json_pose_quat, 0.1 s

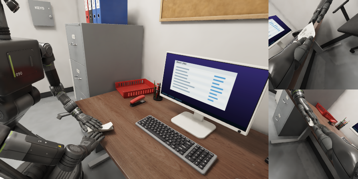R 474 -157 701, 1 32 -95, 3 95 32, 30, tips 56 104 75, 27 143 97, 4 153 102, -17 145 98, -40 123 85. L 399 5 674, 40 -20 -89, -80 40 -45, 30, tips 55 -104 74, 27 -143 97, 4 -153 102, -17 -145 97, -40 -123 85. Camera 749 -667 1285, -10 91 -39, 99 12 2
{"right": {"position": [0.474, -0.157, 0.701], "rotation": [0.004, 0.018, 0.986, 0.164], "gripper": 0.030, "thumb": [0.056, 0.104, 0.075], "index": [0.027, 0.143, 0.097], "middle": [0.004, 0.153, 0.102], "ring": [-0.017, 0.145, 0.098], "little": [-0.040, 0.123, 0.085]}, "left": {"position": [0.399, 0.005, 0.674], "rotation": [0.120, -0.513, 0.827, -0.197], "gripper": 0.030, "thumb": [0.055, -0.104, 0.074], "index": [0.027, -0.143, 0.097], "middle": [0.004, -0.153, 0.102], "ring": [-0.017, -0.145, 0.097], "little": [-0.040, -0.123, 0.085]}}

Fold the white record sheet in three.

{"right": {"position": [0.487, -0.138, 0.705], "rotation": [0.004, 0.019, 0.986, 0.164], "gripper": 0.029, "ring": [-0.017, 0.144, 0.098], "little": [-0.040, 0.123, 0.086]}, "left": {"position": [0.397, 0.007, 0.664], "rotation": [0.108, -0.517, 0.830, -0.178], "gripper": 0.015, "index": [0.028, -0.136, 0.104], "middle": [0.004, -0.146, 0.110], "ring": [-0.018, -0.142, 0.101], "little": [-0.040, -0.122, 0.086]}}
